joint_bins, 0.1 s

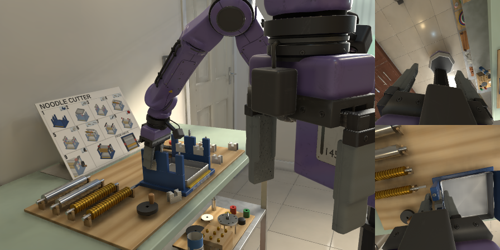R joints 143 -8 -50 124 67 -39 -17, 362 -515 99, 13 -20 -97, -85 -52 -1, 32. L joints 151 32 51 97 -8 -107 80, 461 158 317, 0 0 -100, 0 -100 0, 94. Torso joints 744. Base. Camera 673 349 456, -44 -86 -26, -89 46 -4

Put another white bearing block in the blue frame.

130 122 124 127 123 120 133 86 128 128 128 128 128 128 128 255 128 128 128 128
